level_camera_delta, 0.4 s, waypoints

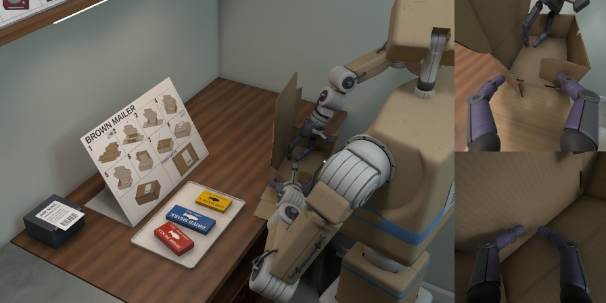R 230 1032 1405, -45 88 -13, -75 -45 -49, 22, tips 0 -18 145, 0 20 147. L 200 1005 1238, 12 42 90, 99 0 -13, 89, tips 0 54 146, 0 -52 147. Base. Camera 1058, 0 58 81, 100 0 0

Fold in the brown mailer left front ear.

R503510501500500500523t500477505i500500500 L525501554499517500501t500500500i500500500 B500500500
